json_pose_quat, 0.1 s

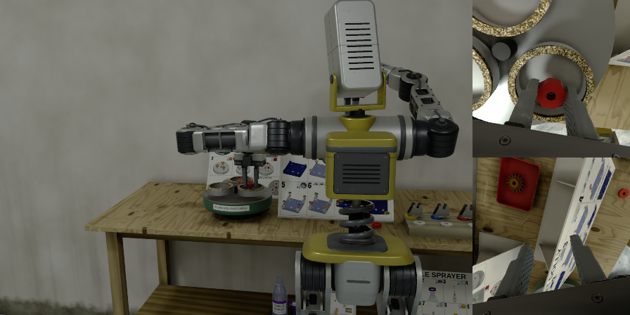R 530 -19 363, 1 0 -100, -90 -44 -1, 45. L 361 355 134, 0 0 -100, -14 -99 0, 30. Base. Camera -1278 110 594, 96 17 -21, 17 -98 -3
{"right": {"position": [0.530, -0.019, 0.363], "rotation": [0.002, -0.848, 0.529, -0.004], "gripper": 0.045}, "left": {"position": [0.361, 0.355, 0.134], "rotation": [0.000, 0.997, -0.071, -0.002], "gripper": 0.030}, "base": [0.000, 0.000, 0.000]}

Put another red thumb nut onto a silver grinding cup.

{"left": {"position": [0.361, 0.355, 0.131], "gripper": 0.001}}
